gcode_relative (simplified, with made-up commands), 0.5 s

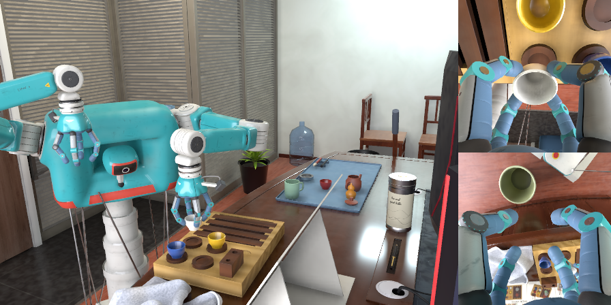R 310 -138 280, -1 0 -100, 24 97 0, 51, tips 0 -32 123, 32 0 123, 0 32 123, -32 0 123. L 482 116 111, 0 1 -100, 100 -9 0, 40, tips 0 27 122, 26 0 122, 0 -27 122, -27 0 122. Base. Camera 1416 -214 564, -87 41 -26, 44 90 -3

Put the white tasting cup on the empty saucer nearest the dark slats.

T1 G91 G1 X0.0 Y0.0 Z0.0 A0.0 B0.0 C0.0 S51.1
T2 G91 G1 X-0.5 Y-7.8 Z-21.7 A0.0 B0.0 C0.0 S25.3
T2 M100 (index) 0.6 1.0 0.9
T2 M100 (middle) -1.0 -0.5 -0.2
T2 M100 (ring) 0.0 1.0 0.0
